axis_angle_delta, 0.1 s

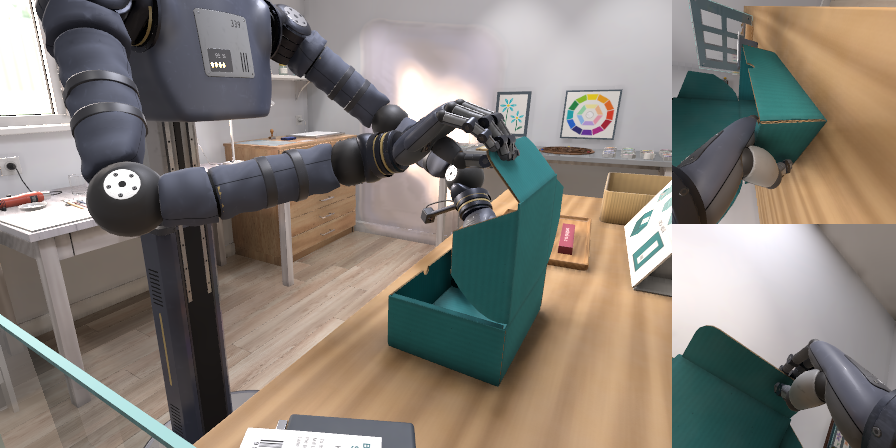R 641 -42 1123, 93 -4 -38, 38 -1 93, 0, tips 15 39 123, 21 52 124, 2 52 124, -13 53 122, -28 59 110. L 623 116 874, 61 3 -79, -1 100 3, 3, tips 13 -40 122, 22 -57 124, 3 -58 124, -12 -59 121, -27 -59 110. Base. Camera 755 -584 1195, -54 79 -29, 83 56 -2

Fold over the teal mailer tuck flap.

right position: 2.5 -0.1 -1.7; rotation: 0.03 -1.00 -0.03 8.7; gripper: 0.0; thumb: 0.5 3.6 -2.0; index: -0.2 -1.8 -0.9; middle: 0.2 -1.0 -0.6; ring: 0.1 -0.8 -0.4; little: 0.1 -0.4 -0.1
left position: 0.0 0.0 -1.3; rotation: 0.18 0.98 0.02 1.2; gripper: 0.0; thumb: 0.8 -3.2 -1.8; index: -0.2 1.5 -0.7; middle: 0.1 0.8 -0.3; ring: 0.0 0.4 -0.1; little: 0.0 0.1 0.0
base: 0.0 0.0 0.0
